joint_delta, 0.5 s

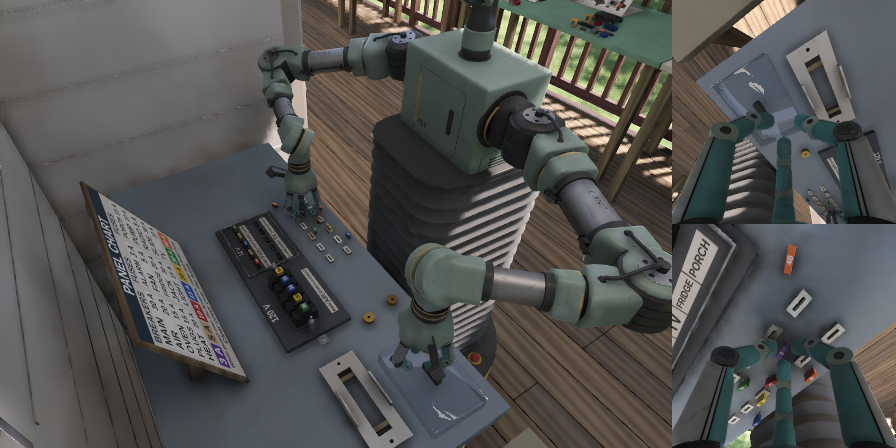R joints 76 48 -104 126 -140 91 41, 363 -206 24, -1 0 -100, -97 -24 1, 20, tips 0 -18 147, 15 9 147, -16 9 146. L joints 87 74 -89 115 -126 107 12, 403 398 160, 0 0 -100, 100 7 0, 27, tips 0 22 147, 19 -11 147, -19 -11 147. Torso joints 387. Base. Camera 726 704 901, -33 -64 -69, -89 46 -1

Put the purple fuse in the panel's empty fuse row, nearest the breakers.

R498500499499497498501490t500505500i496497500m504498500 L500500500500500500500499t500500500i500500500m500500500 B500500500
